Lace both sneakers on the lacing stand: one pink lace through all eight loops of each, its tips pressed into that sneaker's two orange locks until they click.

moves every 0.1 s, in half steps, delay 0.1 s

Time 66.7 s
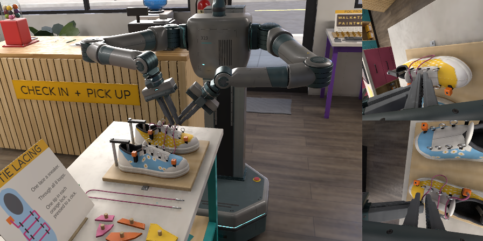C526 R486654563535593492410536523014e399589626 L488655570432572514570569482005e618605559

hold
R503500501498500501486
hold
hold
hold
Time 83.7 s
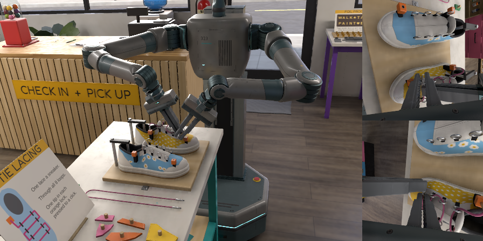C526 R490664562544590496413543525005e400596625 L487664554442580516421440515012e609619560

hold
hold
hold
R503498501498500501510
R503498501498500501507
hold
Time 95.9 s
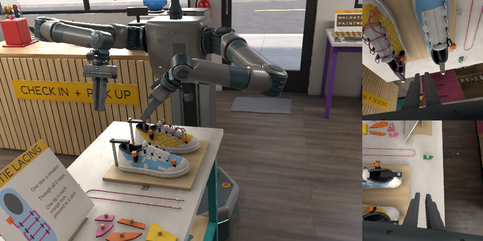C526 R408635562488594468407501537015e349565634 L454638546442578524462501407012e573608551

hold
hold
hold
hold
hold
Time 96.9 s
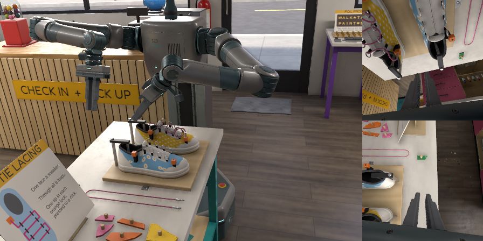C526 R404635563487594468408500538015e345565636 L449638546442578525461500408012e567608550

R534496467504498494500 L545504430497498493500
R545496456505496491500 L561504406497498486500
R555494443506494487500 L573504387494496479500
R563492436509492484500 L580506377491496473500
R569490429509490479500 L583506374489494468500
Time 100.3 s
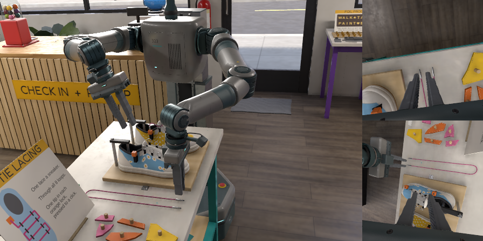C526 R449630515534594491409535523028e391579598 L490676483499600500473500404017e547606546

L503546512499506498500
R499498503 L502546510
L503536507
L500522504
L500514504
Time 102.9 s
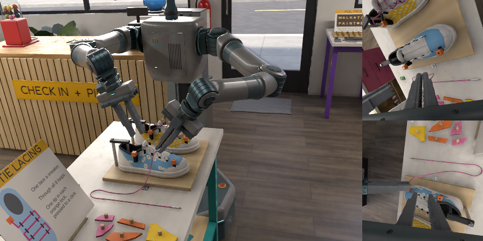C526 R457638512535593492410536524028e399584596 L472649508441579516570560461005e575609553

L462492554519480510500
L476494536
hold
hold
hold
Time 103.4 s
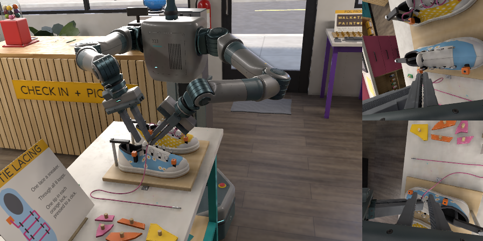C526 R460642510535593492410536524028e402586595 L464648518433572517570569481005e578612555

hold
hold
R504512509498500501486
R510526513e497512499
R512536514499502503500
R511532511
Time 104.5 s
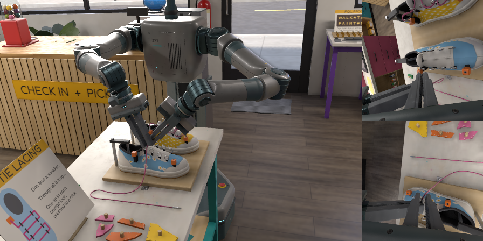C526 R463648512534594491410535524014e401589595 L464648518433572518570569481005e578612555

R499498503500500500486
hold
hold
hold
L499498503500500500510
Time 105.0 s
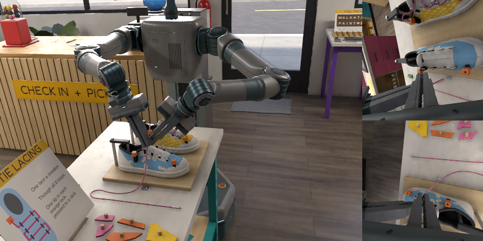C526 R463648512534594491410535524005e401589595 L464648518433572518570569481005e578612555

L499498503500500500507
hold
hold
L504494509
L514486518
R498502501 L522488523
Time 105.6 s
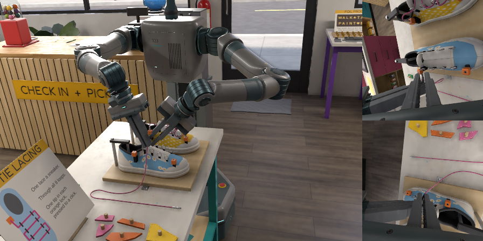C526 R463648512534594491410535524005e401589595 L464648518433572518570569481012e578612555

R496510495 L530498520
R494526491 L529516518
R494542490502502499500 L526530516502500499500
R494552491502504499500 L514534514
R495550498504506499500 L503532514
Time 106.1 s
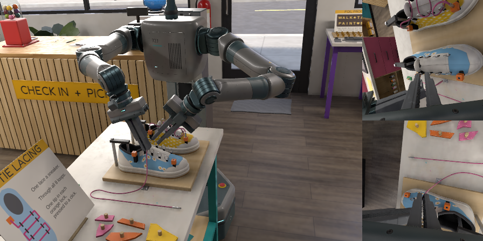C526 R463652510534594491410535524005e403591594 L470649522433572518570569481012e584613558

R495536504 L496522510
R496520506
L498504505
hold
hold
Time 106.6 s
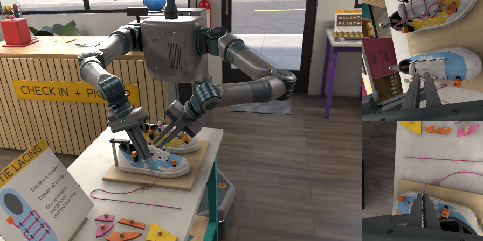C526 R462659510535594492411535527005e404595594 L470654523433572518570569482012e585615559

hold
R503498514502498499500
R508498525504498499500 L497500503
R510496535 L491506504498498501500
R510496541503498497500 L483516507
R509496537 L477520507
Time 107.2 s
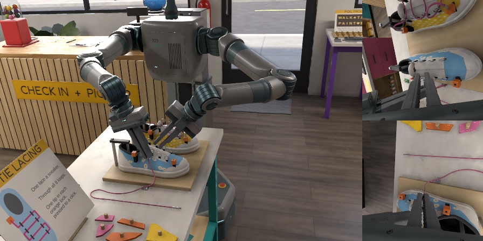C526 R463659512535593494410535527005e402595594 L470654523433572518570569482012e585615559

R506496530 L475522508
R504498520 L480516504
R503498512500500500500 L486510502
R500498506
L496500501
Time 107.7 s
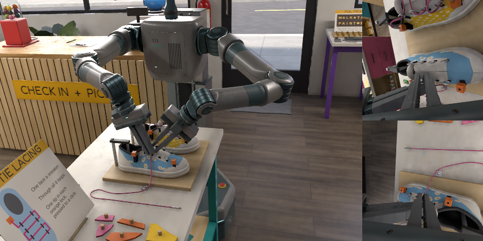C526 R464659517536593494411536527005e397596595 L466659524433572517570569482012e583617558

hold
L499498503500500500488
hold
hold
hold
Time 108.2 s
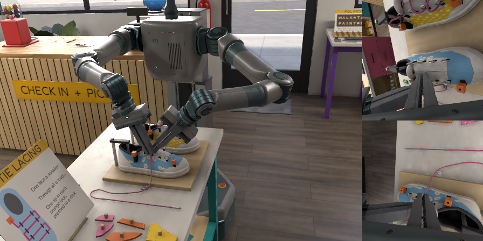C526 R464659517536593494411536527005e397595595 L465659524433572517570569482005e582617558

R500498504500500500510
R500498504502500499507
hold
hold
R500494504 L500498504
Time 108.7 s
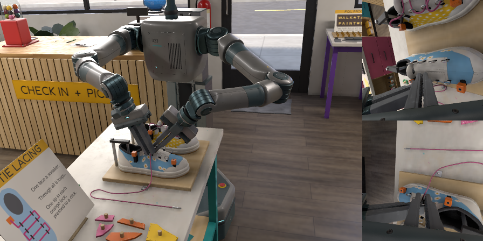C526 R464659517536593494411536528012e397595595 L465659524433572517570570482005e582617558

R493482503 L502498514
R487466499 L506494526
R478438500 L516478535
R481422506498500501500 L522464534498500501500
R502424525494498502500 L523460530496498501500
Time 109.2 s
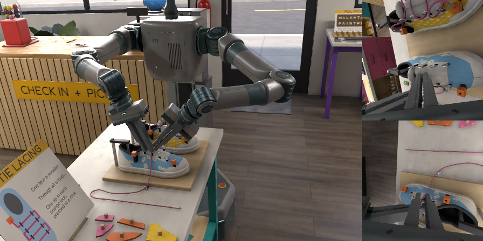C526 R462653516536593495411536528012e397593595 L467657527433572517570570482005e584617559

R525438546490496502514 L518466523494496502500
R534468551490494502500 L510476515
R524490544
R513502527
L499498503
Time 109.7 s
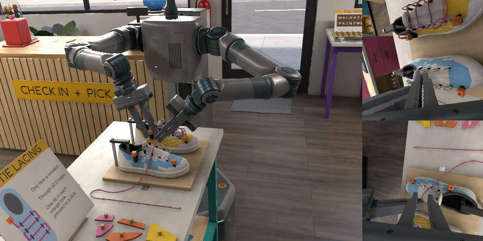C526 R466645524535593490410536523026e391587598 L470652530432572514569570482005e590614562

hold
hold
hold
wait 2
R504516499500502500488 L499498503500498500500
R509530496
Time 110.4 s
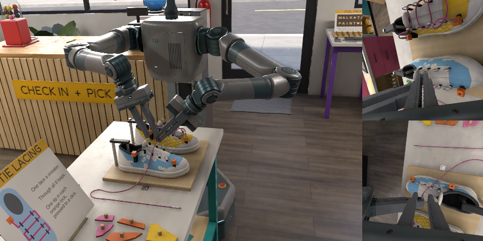C526 R466645524535593491410536523026e390587598 L470652530431571514569570482005e590614562

R512538497
R513532499502500499500
R507522501
R506514504
hold
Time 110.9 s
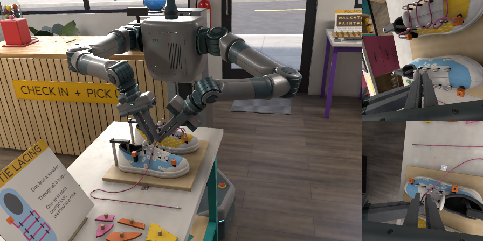C526 R469651523535593491410536524014e392591597 L470652530431571513569570482005e591614562

R501502504498500501486
hold
R499498503
hold
R499498503500500500500 L499498503500500500510
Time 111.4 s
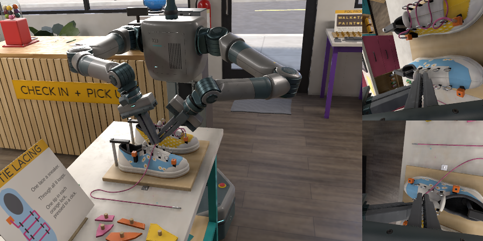C526 R469653523535593491410536524005e393591597 L470652530431571513569570482005e591614562

L499498503500500500507
R497498503498500501500 L500496504
R492498501487502505500e485488506 L506494515
R485498500473504509500e463476515 L513490527
R480500499461504511500e448478521 L517490532499504498500
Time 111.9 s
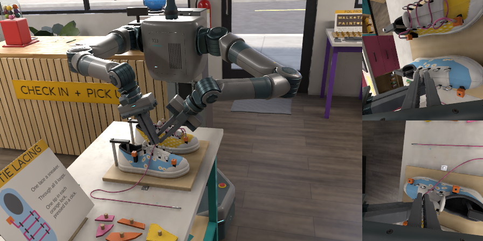C526 R469653523534593490410535524005e392591597 L470652531431571513569570482012e591614562

R478506500460504512500e447482524 L518494529497506499500
R484512502467502509500 L514500524497508499500
R493518503478502505500 L510506520500508500500
R498518512 L504512516500508500500
R505516522498500501500 L498514512
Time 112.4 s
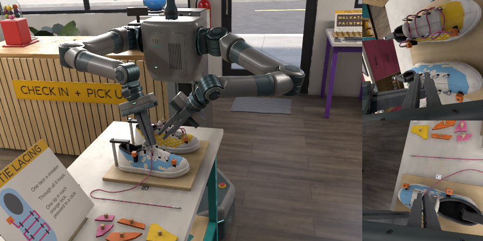C526 R465655523527591467408534518005e383587601 L473652536432572515569569479012e594614564

R507512529507498497500 L491514506500504500500
R509510533519498494500 L486514503
R508508531529496491500 L479520502
R507506527534496488500 L474524504e478510489
R506504519527498491500 L473524502e478510489
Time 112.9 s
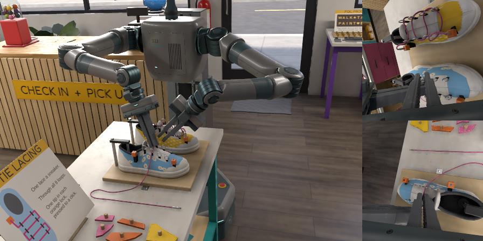C526 R467658527529592473408535519005e382589601 L472655537432572517568570478012e593615563

L479518502
R501498508 L487508501
L494502502497500499488
hold
L497498503
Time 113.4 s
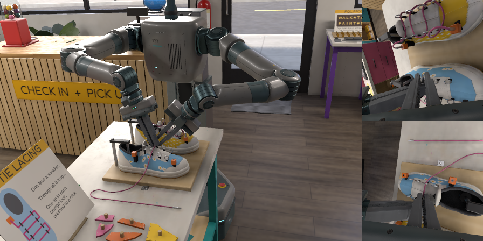C526 R467658529532593484409535523005e384591600 L469659536433572517568569477006e590617562

L497498503500500500500
R500498504500498500510
R500498504500498500507
L499498503
hold
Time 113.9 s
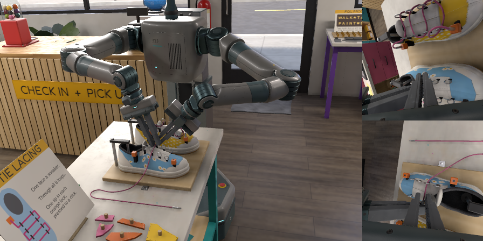C526 R468658529533593484409536522012e385591600 L469659536433572517568569477005e590617562

R495498504 L500498504
R494484502 L501498513
R491468499 L505498524501502497500
R486452502 L509492533507506484500
R480446504501500497500 L514478540512510471500
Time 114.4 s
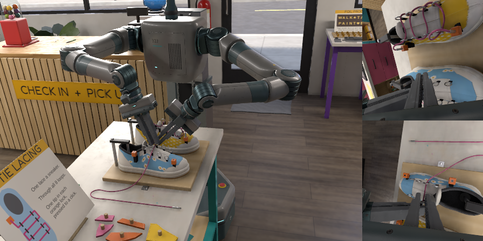C526 R467656529533593484409535522012e384590600 L469659538433572518569569477005e591617562

R467438509502500495500 L522444543520518458500
R452432515503500490500 L531408546523528450500
R437428521503500486500 L542370546524536447500
R426432530506498483500 L550344544523542450500
R430442545506498483500 L556326542523544454500
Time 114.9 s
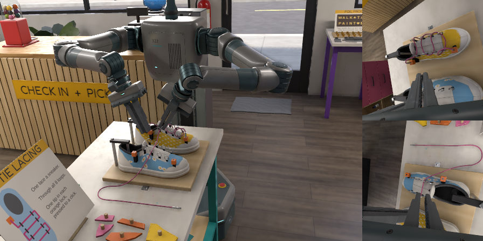C526 R459643531538592486411540523012e378585604 L474645546460584536582550473005e580606555

R440454561505498485500 L558322541522548459500e403376468
R460466578e427494549 L551338536514554466500e410370480
R473474588e435490548 L540366529504560477500e421368491
R485480586501500497500e446490543 L519418516485576500500e448376504
R491488573e458494534 L499472503468590522500e474380517
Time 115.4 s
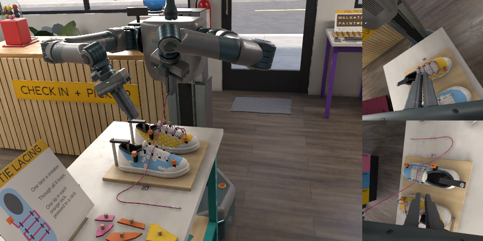C526 R449635544545589488414546523012e362584613 L484614553497586552578534448005e563583549

R494492550 L481518490453606543500e504412520
L470546484445614557500e528460517
R500498511 L466558479442620564500e549518508
L463560478443620566500e564560504
L463560478443620566500
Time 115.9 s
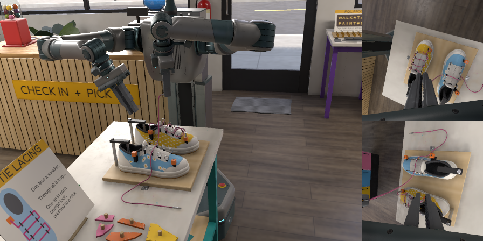C526 R448634552545588488415547523012e356583618 L480619550496598521509521403005e564568552

L461558477442618564500
L462556474443616562500
R499498503500500500516 L460552471444614559500
R508500499 L463550467446608554500
R519506494 L465546467447600550500e562586527
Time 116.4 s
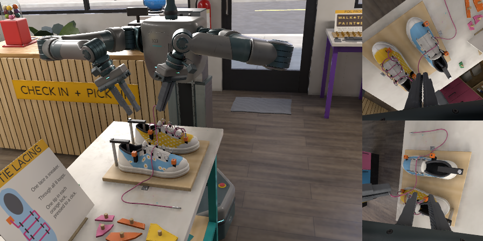C526 R448634552545588488415547523028e356583618 L472631545460592501435472430005e580585554

R530510490 L467544466450594546500e551578525
R542514485 L468544468453588545500
R551514482 L468544470454584542500
R553518481 L469544478461572537500
R553518481 L472542485468556528500
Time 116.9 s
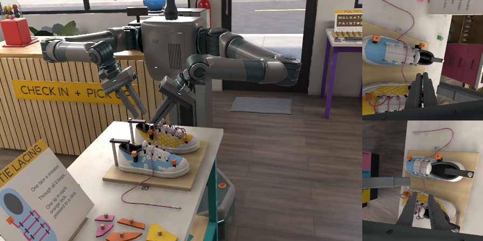C526 R456637549545588489415547523028e361584614 L465640538435575507424435494005e589602559

R542512485 L478532494480536519500
R525506492 L485520500
hold
hold
hold
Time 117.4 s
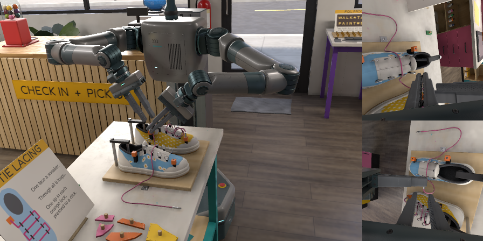C526 R462639546545588489415547523028e367585610 L462646536429569513433428517005e588610559

hold
R505514496498498501486
R509530490
R513536488
R513532490
R509522496499500498500
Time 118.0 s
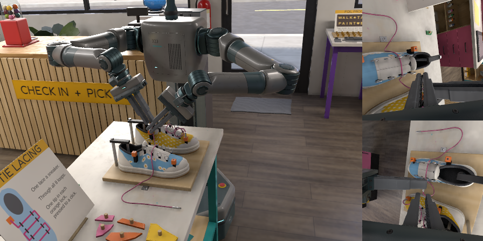C526 R463643544545589488414546522014e369587608 L462646536429569513433428517005e588610559

R504512499
R501504502
hold
hold
R499498503500500500486
